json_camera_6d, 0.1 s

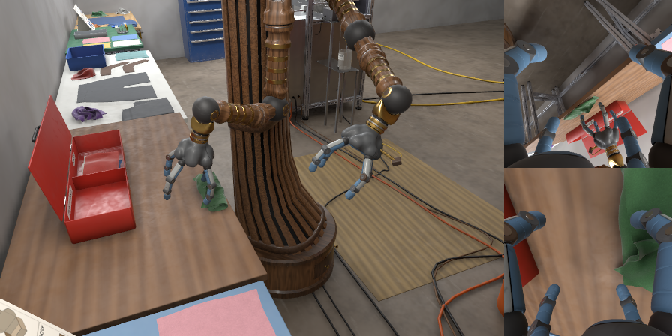R -218 60 1255, -29 83 48, 79 49 -37, 161, tips 0 -91 180, 91 0 180, 0 89 180, -90 0 180. L 253 29 1132, -54 79 29, 29 50 -82, 160, tips 0 89 179, 90 0 179, 0 -90 179, -90 0 179. Base. Camera 1599, -3 -86 -51
{"right": {"position": [-0.218, 0.060, 1.255], "rotation": [0.538, -0.279, 0.795, 0.793, 0.488, -0.366], "gripper": 0.161, "thumb": [0.000, -0.091, 0.180], "index": [0.091, 0.000, 0.180], "middle": [0.000, 0.089, 0.180], "ring": [-0.090, 0.000, 0.180]}, "left": {"position": [0.253, 0.029, 1.132], "rotation": [0.790, 0.361, 0.496, 0.286, 0.499, -0.818], "gripper": 0.160, "thumb": [0.000, 0.089, 0.179], "index": [0.090, 0.000, 0.179], "middle": [0.000, -0.090, 0.179], "ring": [-0.090, 0.000, 0.179]}, "base": [0.000, 0.000, 0.000]}

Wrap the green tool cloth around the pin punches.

{"right": {"position": [-0.217, 0.059, 1.257], "rotation": [0.539, -0.281, 0.794, 0.793, 0.488, -0.365], "gripper": 0.159, "thumb": [0.000, -0.089, 0.179], "index": [0.089, 0.000, 0.179], "middle": [0.000, 0.088, 0.179], "ring": [-0.088, 0.000, 0.179]}, "left": {"position": [0.252, 0.030, 1.131], "rotation": [0.790, 0.361, 0.495, 0.285, 0.498, -0.819], "gripper": 0.159, "thumb": [0.000, 0.090, 0.179], "index": [0.090, 0.000, 0.178], "middle": [0.000, -0.089, 0.178], "ring": [-0.090, 0.000, 0.178]}, "base": [0.000, 0.000, 0.000]}
